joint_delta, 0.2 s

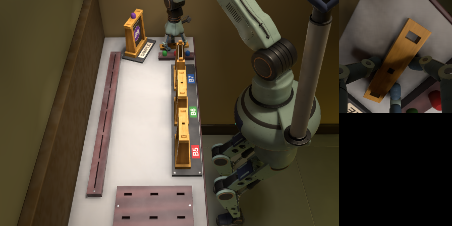R joints 52 44 91 10 40 -158, 317 -438 14, 0 0 -100, -14 99 0, 46, tips 0 -32 146, 26 15 145, -26 15 146. Torso joints 269. Base. Camera 336 952 1095, 0 -66 -75, -100 0 -1

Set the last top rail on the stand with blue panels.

R499498502499499502467t500514496i484491494m516491494 B500500500
